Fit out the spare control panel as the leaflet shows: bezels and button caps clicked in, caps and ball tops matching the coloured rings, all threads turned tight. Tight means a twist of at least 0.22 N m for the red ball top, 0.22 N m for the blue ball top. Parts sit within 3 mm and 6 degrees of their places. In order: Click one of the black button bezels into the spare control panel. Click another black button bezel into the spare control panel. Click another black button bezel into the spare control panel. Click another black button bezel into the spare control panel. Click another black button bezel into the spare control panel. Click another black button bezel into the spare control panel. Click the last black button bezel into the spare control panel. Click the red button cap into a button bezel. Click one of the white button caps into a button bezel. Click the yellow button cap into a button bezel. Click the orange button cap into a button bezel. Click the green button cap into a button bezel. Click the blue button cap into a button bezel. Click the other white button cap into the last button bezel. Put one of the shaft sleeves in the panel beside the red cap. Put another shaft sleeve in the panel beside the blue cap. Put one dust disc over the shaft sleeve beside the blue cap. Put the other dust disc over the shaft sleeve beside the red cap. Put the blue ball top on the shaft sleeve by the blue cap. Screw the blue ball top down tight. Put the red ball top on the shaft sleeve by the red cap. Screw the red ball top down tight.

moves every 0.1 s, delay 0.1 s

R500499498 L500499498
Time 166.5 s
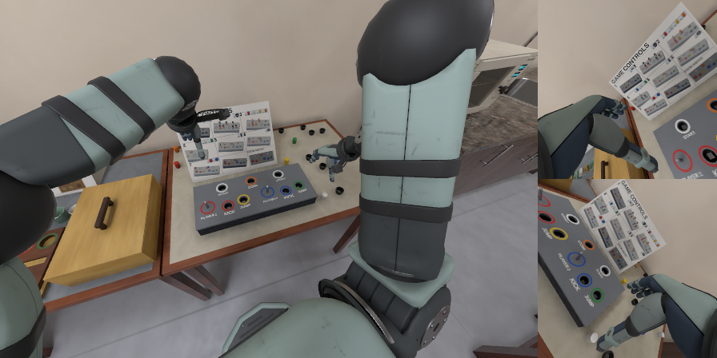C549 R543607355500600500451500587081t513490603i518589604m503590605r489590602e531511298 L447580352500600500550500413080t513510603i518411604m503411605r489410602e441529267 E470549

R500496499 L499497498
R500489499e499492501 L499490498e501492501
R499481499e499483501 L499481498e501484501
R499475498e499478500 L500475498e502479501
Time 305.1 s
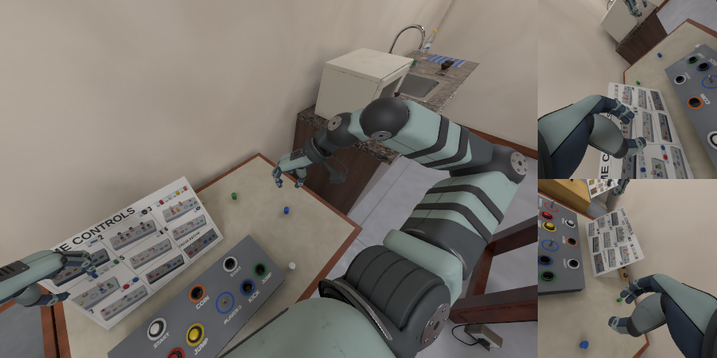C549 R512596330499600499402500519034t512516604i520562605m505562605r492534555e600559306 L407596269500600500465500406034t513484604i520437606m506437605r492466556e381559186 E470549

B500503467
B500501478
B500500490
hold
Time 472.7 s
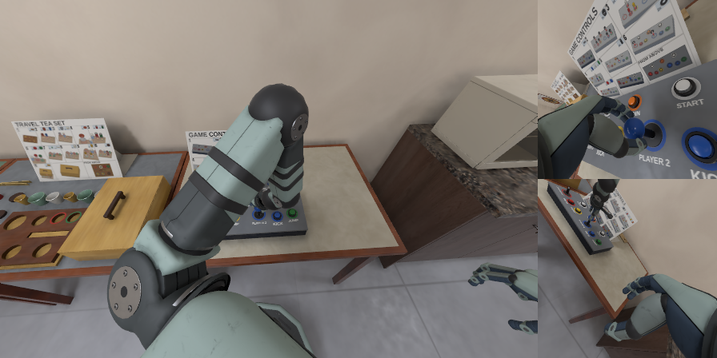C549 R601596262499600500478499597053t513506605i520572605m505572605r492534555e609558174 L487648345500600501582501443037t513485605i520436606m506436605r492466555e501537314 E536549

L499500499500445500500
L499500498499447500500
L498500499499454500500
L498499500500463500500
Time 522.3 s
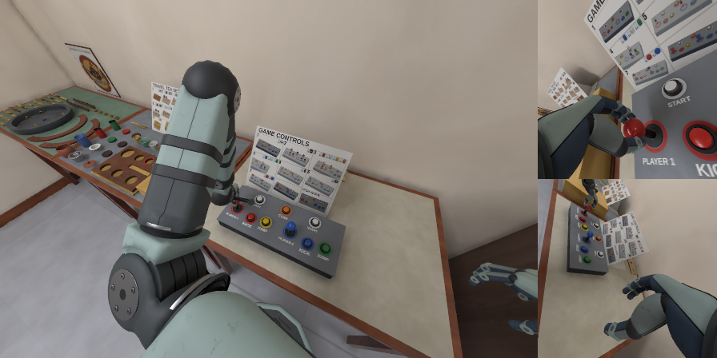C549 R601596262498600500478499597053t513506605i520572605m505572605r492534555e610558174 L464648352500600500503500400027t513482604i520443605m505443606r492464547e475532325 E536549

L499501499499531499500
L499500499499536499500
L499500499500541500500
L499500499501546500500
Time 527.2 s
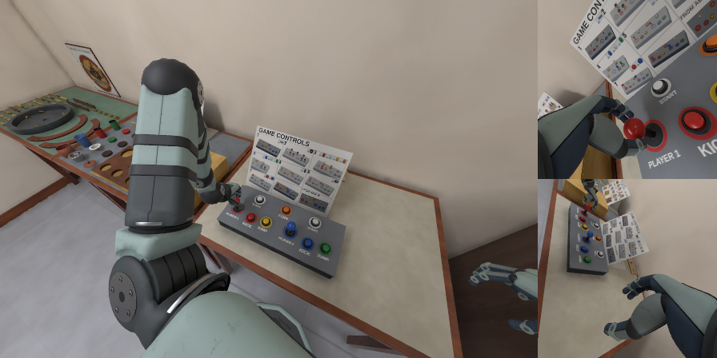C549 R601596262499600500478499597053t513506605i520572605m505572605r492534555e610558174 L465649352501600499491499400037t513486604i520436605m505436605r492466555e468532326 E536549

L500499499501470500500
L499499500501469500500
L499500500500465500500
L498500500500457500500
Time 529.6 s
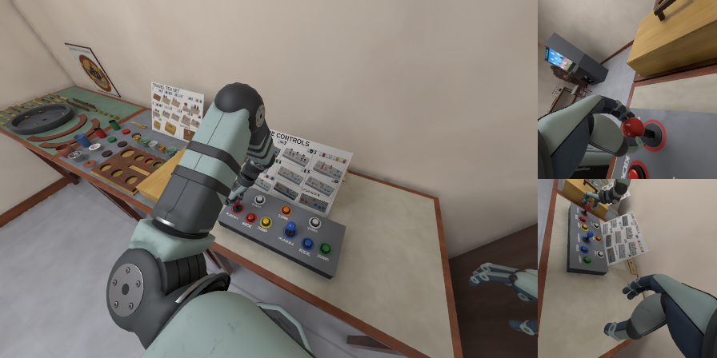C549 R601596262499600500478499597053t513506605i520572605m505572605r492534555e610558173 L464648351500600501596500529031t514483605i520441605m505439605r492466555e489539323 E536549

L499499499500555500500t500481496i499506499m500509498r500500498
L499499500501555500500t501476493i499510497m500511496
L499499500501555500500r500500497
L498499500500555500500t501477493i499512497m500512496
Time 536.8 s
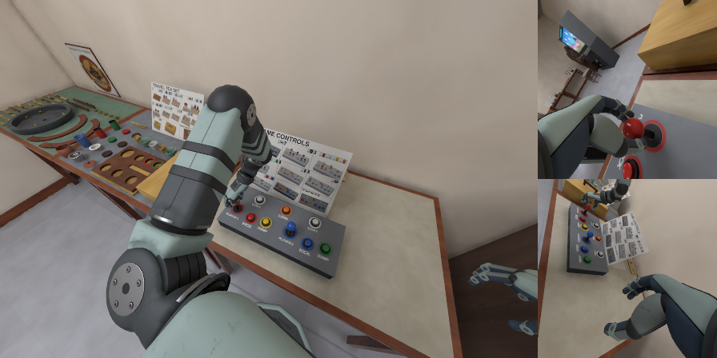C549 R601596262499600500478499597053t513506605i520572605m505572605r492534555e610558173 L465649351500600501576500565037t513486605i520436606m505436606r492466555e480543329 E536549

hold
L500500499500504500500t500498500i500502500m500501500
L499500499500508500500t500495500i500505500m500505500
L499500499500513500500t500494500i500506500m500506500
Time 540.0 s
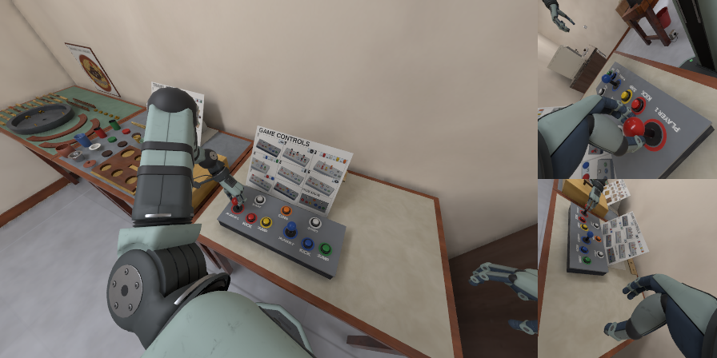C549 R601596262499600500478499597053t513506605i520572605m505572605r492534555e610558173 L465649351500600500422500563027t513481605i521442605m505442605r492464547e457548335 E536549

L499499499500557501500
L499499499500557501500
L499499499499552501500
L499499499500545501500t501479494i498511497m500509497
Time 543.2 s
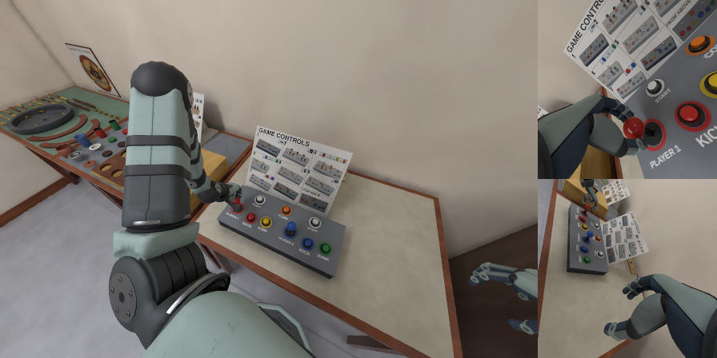C549 R601596262499600500478499597053t513506605i520572605m505572605r492534555e610558174 L465649351501600499474499403037t513486605i520437605m505436606r492466555e453533328 E536549

L499500499500470500500
L500500499500470500500
L500499499500470500500
L499499500501468500500
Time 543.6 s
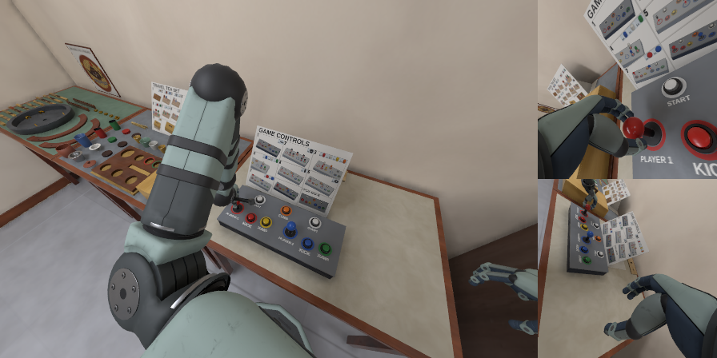C549 R601596262499600500478499597053t513506605i520572605m505572605r492534555e610558174 L464649351501600499522499402037t513486605i520437605m505436606r492466555e483534323 E536549

L498500500501462500500
L498500500500454500500
L498499500500448500500
L498500500500445500500
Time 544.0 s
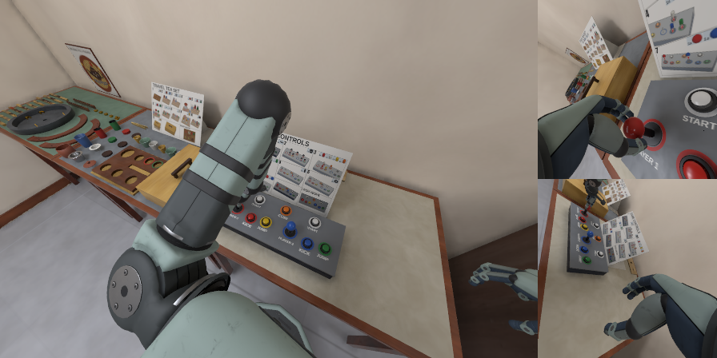C549 R601596262499600500478499597053t513506605i520572605m505572605r492534555e610558174 L464649352501600500576500435037t513486605i520437605m505436606r492466555e496536317 E536549

L499500500500445500500
L499500500500445500500
L498500499500444500500
L498500499499444500500
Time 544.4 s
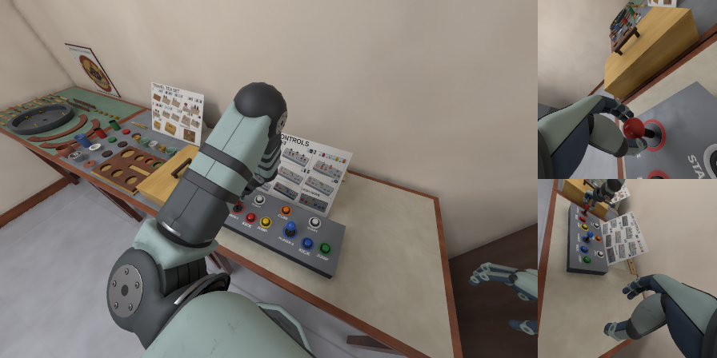C549 R601596262499600500478499597053t513506605i520572605m505572605r492534555e610558174 L464649352500600501600500499037t513486605i520437605m505436606r492466555e494538320 E536549

L498500499499451500500
L499500499499459500500
L499500499500473500500
L499499499500489500500
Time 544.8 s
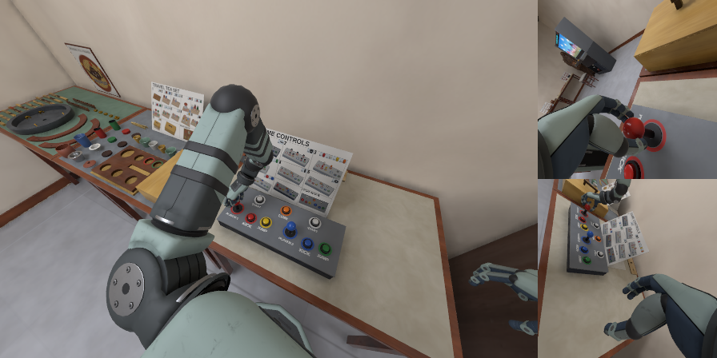C549 R601596262499600500478499597053t513506605i520572605m505572605r492534555e610558173 L464649351500600500577500564037t513486605i520437605m505436606r492466555e480542329 E536549

L499499499500498500500
hold
Lt500498499m500502499
L499500499500503500500t500495499i500503500m500505499
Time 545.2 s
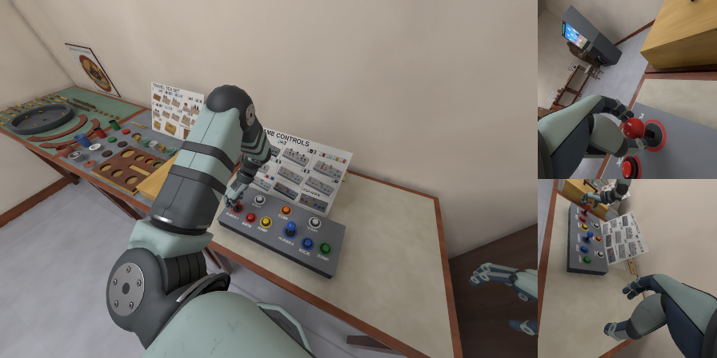C549 R601596262499600500478499597053t513506605i520572605m505572605r492534555e610558174 L464649351499600500576500565036t513485605i520437605m505436606r492466555e480543330 E536549

L499500499500506500500t500494500i500504501m500506500
L499499499500511500500t500501500i500504500
L499499499500516500500t500501500i500505500m500505500
L499500499500529500500t500499500i500501500m500501500
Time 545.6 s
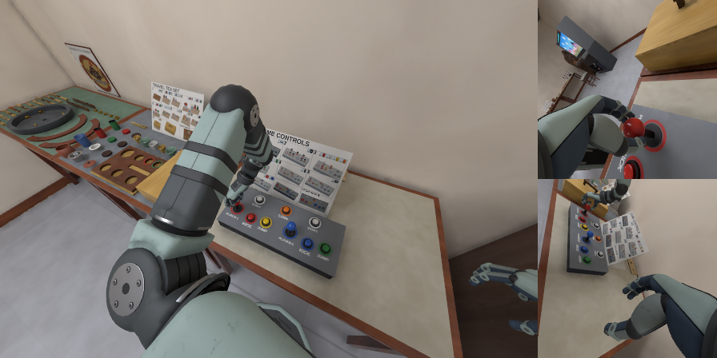C549 R601596262499600500478499597053t513506605i520572605m505572605r492534555e610558173 L464649351499600500585501553031t513484605i520440605m505442606r492466555e483542328 E536549

L499500500500544499500t500488498i500504499m500504498r500500499
L499499501500552499500t501479495i499508498m500507497r500500497
L499499500500555500500t501475493i499511497m500510496
L499499500501555500500t501478493
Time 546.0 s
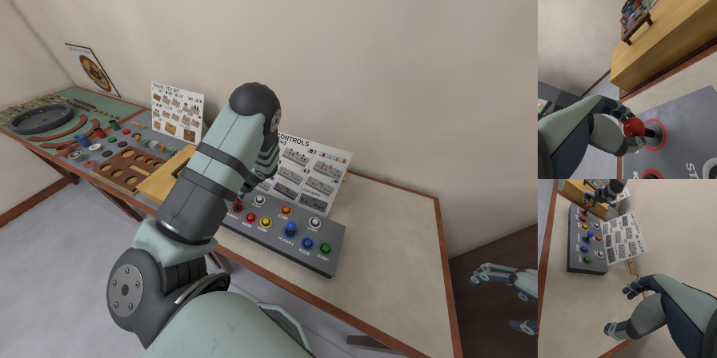C549 R601596262499600500478499597053t513506605i520572605m505572605r492534555e610558174 L464649351500600500599500486027t513481604i520441605m505442605r492466553e494538320 E536549

L499499500501556500500t500484496i499508498m500508497r500500498
L499499501500555500500t501482495i499509498m500509497r500500498
L499499501500555500500t501480494i498510497m500510496r500500498
L499499500500548499500t501478493i498511497m500511496r500500498e480496511
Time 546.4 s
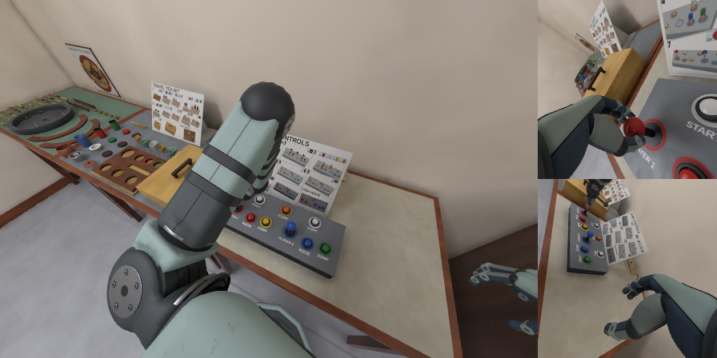C549 R601596262499600500478499597053t513506605i520572605m505572605r492534555e610558174 L464649352500600500558500418027t514481604i520441605m504442605r492466551e495536318 E536549

L499499500500539499500r500500498
L499499500500533499500r500500498e462493516
L499499500501531500500r500499498
L499499500501530500500t499486496i499508498m501507497
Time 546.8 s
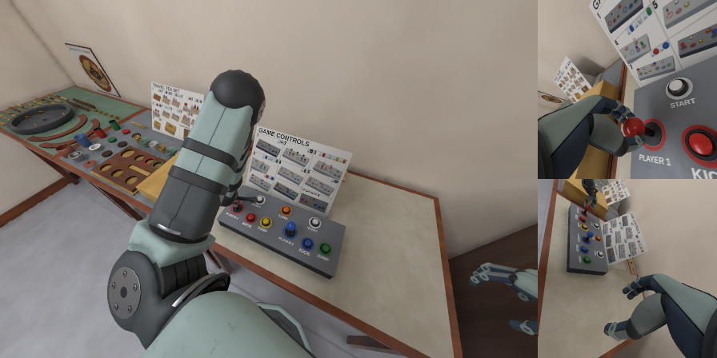C549 R601596262499600500478499597053t513506605i520572605m505572605r492534555e610558173 L464649351500600500510499400026t514481604i520441605m504442605r492466548e480534324 E536549

L499499500500530500500t500483496i499509498m501508497
L499499500500531500500t499485496i499508498m501507497r500499499
L500499500500534500500t500481495i499509498m500509497
L500499500500541500500t500479494i499510498m500510497
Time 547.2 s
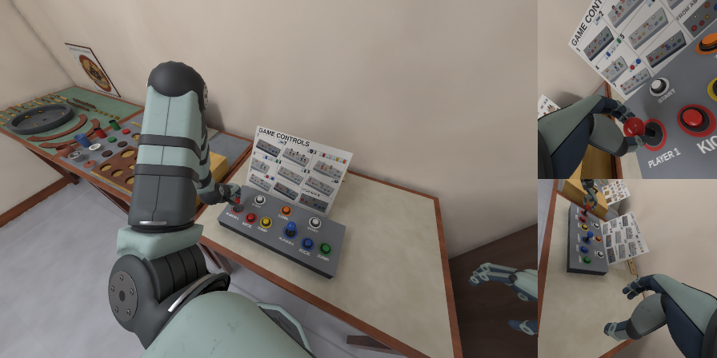C549 R601596262499600500477499597053t513506605i520572605m505572605r492534555e610558173 L465649351500600499465499406027t514481604i520441605m505442605r492464547e455534328 E536549

L500499500500547499500t500478493i499511497m500510496
L500499499500553499500
L501499499500556500500i498511497
L501499499500556500500
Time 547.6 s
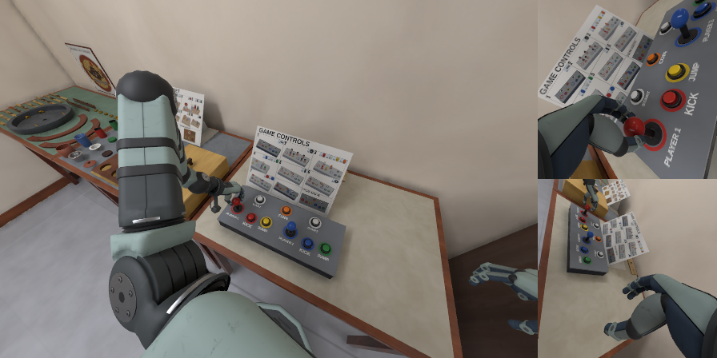C549 R601596262499600500478499597053t513506605i520572605m505572605r492534555e610558174 L465649351501600500412501453026t513481604i521441605m505442605r492464547e445538329 E536549

L500499499500556500500
L500499499500557501500
L500499499500557501500
L500499498499556501500
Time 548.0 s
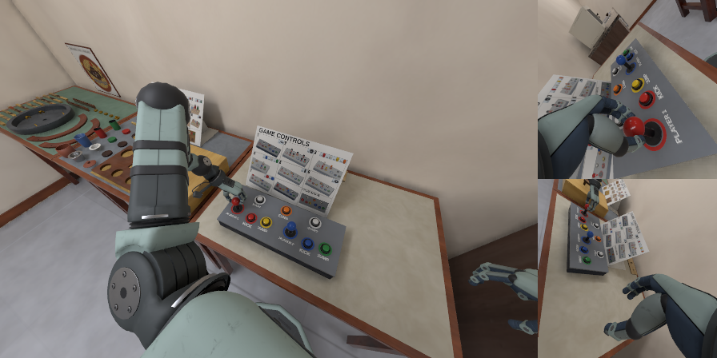C549 R601596262499600500478499597053t513506605i520572605m505572605r492534555e610558173 L465649351500600500405500532026t513481604i520441605m505442605r492464547e451544334 E536549

L500499498499556501500
L499499498500556501500
L499499498500555501500t499486497i499508499m500508498
L499499498500556501500
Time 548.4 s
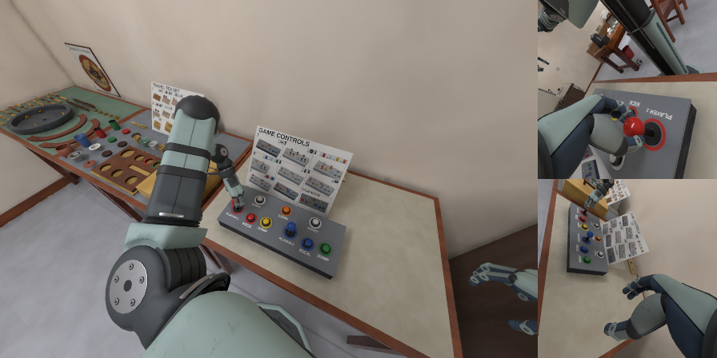C549 R601596262499600500478499597053t513506605i520572605m505572605r492534555e610558173 L465649351500600500449500586026t513480604i520441605m505441605r492464547e461550336 E536549

L499499499500554500500t500486497i499508498
L499499499500546500500t501485496
L499499499500536500500
L499499499500520500500
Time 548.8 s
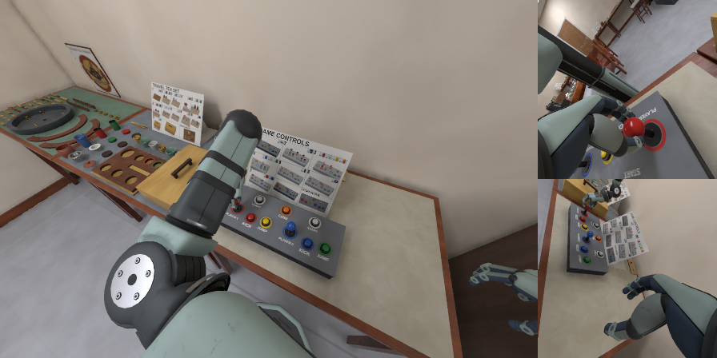C549 R601596262499600500478499597053t513506605i520572605m505572605r492534555e610558173 L464649352499600500524500597027t512481604i520441605m505442605r492464547e487557332 E536549

L499499499500507500500
hold
hold
hold
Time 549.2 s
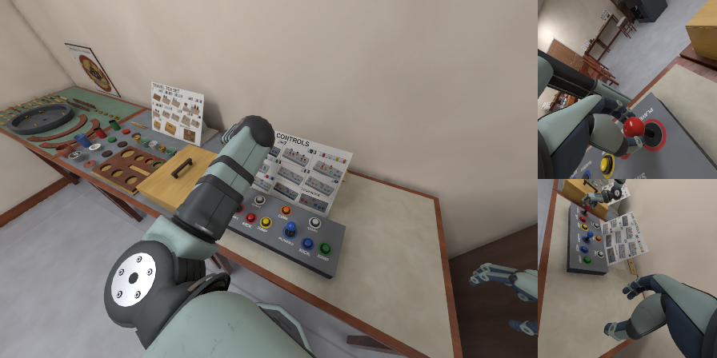C549 R601596262499600500478499597053t513506605i520572605m505572605r492534555e610558173 L464649351499600500530500595027t513481604i520441605m505442605r492464547e490558331 E536549

hold
hold
L498498499
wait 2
L498498499500497500500t501488498i499506499m500506498
L498498500500493500500t500497500i500502500m500502500
L498498500500487500500t500501500i500499500m500499500
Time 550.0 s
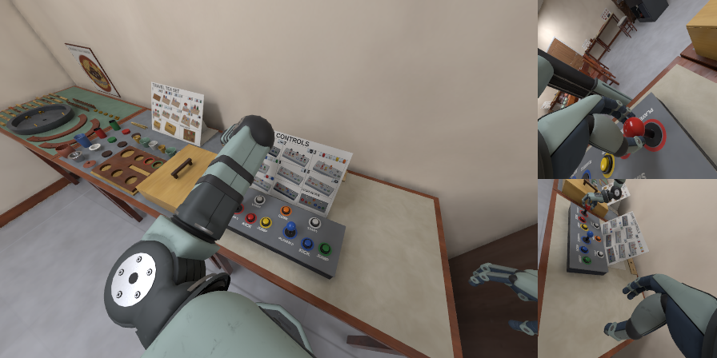C549 R601596262499600500478499597053t513506605i520572605m505572605r492534555e609558173 L464649351499600500527500596028t512482604i520441605m505442605r492464547e487558332 E536549

L498499499500480500500
L499499499501466500500t501501500i500499500
L499499500501453500500i500499500m500499500
L499499500500446500500t502503500i500497500m500497500
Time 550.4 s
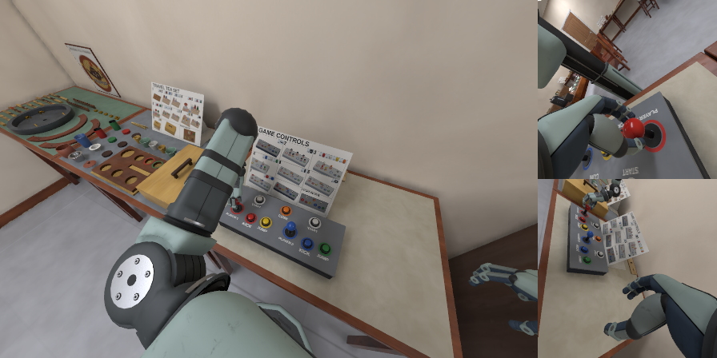C549 R601596262499600500478499597053t513506605i520572605m505572605r492534555e610558173 L464649351499600501489499599032t511484605i521440605m505440606r492464547e472553336 E536549

L500500499500445499500t501502500i500497500
L500500499500445499500i500497500m500498499
L500499499500445499500i500499500m500499500
L500499499500445500500m500499500r500501502e468481490
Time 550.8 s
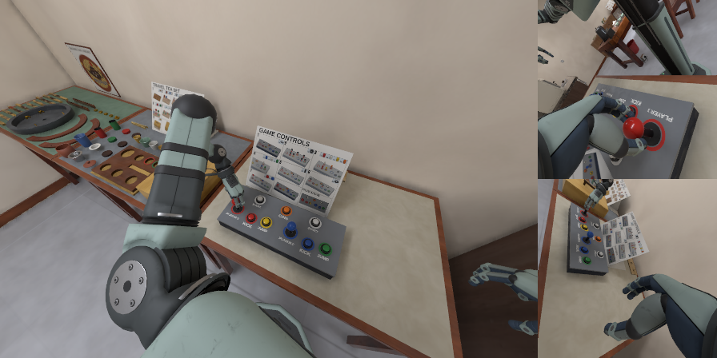C549 R601596262499600500478499597053t513506605i520572605m505572605r492534555e610558173 L465649351500600499420500561036t512486605i521437605m505437605r492464547e454547335 E536549

L500499499500445500500r500501504
L500499499500446500500i499500500r500501504
L499499499500446500500r500501505
L499499500501445500500t500499500r500501505
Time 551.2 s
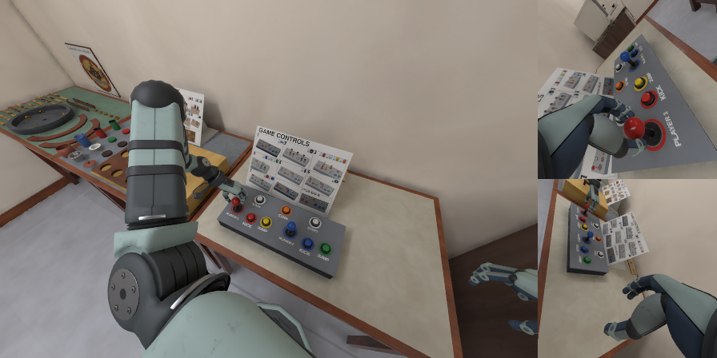C549 R601596262499600500478499597053t513506605i520572605m505572605r492534555e610558174 L465649351500600499401500484037t512486605i520436605m505436606r492465551e445539330 E536549

L499499500501445500500
L499499500500447501500
L499500499500448501500
L500499500501456500500e530492499
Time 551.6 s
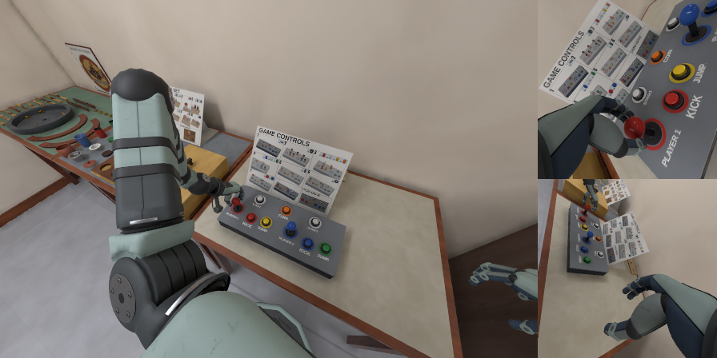C549 R601596262499600500478499597053t513506605i520572605m505572605r492534555e610558174 L465649351501600498442499419036t513485605i520436605m505436606r492466555e448534328 E536549

L500499500501464500500
L499499500500469500500
L499500499500470500500
L500500499500470500500
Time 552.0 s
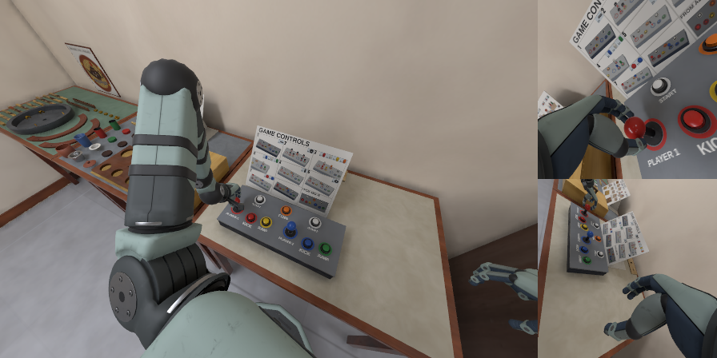C549 R601596262499600500478499597053t513506605i520572605m505572605r492534555e610558174 L464649351501600499491499400036t513485605i520436605m505436606r492466555e468532326 E536549

L500499499500470500500
L499499500501469500500
L499500500501465500500
L498500500500457500500
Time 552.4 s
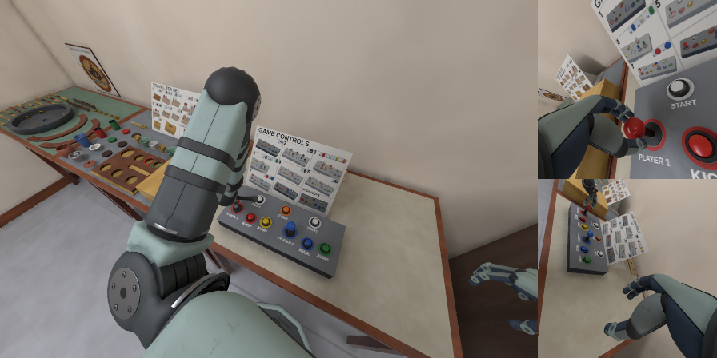C549 R601596262499600500478499597053t513506605i520572605m505572605r492534555e610558174 L464649352501600500534500406036t513485605i520436605m505436606r492466555e490535320 E536549

L498499501500450500500
L498499500500447500500
L499500500500444500500
L499500500500444500500
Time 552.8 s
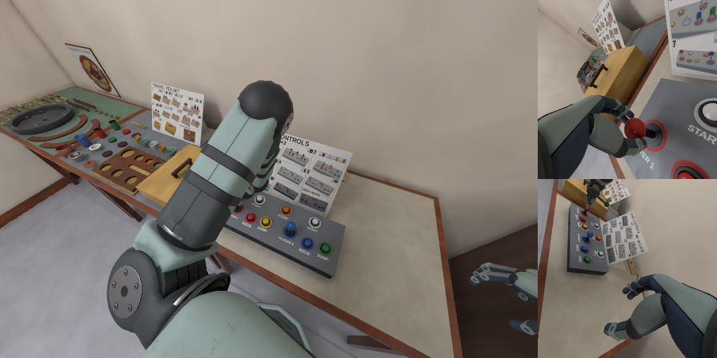C549 R601596262499600500478499597053t513506605i520572605m505572605r492534555e610558174 L464648352501600501588500452036t513485605i520436605m505436606r492466555e495537318 E536549

L498500499500444500500
L498500499499444500500
L498500499499448500500
L498500499500455500500
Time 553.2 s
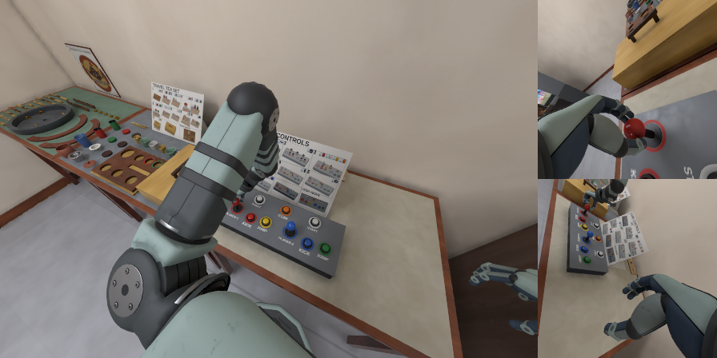C549 R601596262499600500478499597053t513506605i520572605m505572605r492534555e610558173 L464648352500600501595500531036t513485605i520436605m505436606r492466555e486540326 E536549

L498500498500467500500
L499500498499483500500
hold
hold
